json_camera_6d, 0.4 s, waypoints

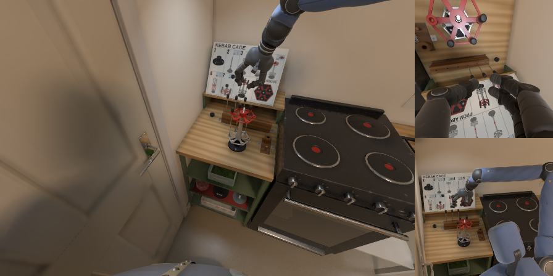R 181 -259 742, -18 37 91, -85 -52 4, 20, tips 0 -22 176, 15 21 178, -15 21 178. Base. Camera 655, 0 -70 -71
{"arm": {"position": [0.181, -0.259, 0.742], "rotation": [-0.488, 0.773, -0.405, -0.854, -0.518, 0.040], "gripper": 0.020, "thumb": [0.000, -0.022, 0.176], "index": [0.015, 0.021, 0.178], "middle": [-0.015, 0.021, 0.178]}, "base": [0.000, 0.000, 0.000]}

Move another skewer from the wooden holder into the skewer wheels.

{"arm": {"position": [0.209, -0.280, 0.794], "rotation": [-0.228, 0.856, -0.463, -0.939, -0.320, -0.129], "gripper": 0.021, "thumb": [0.000, -0.022, 0.176], "index": [0.015, 0.021, 0.178], "middle": [-0.015, 0.021, 0.178]}, "base": [0.000, 0.000, 0.000]}
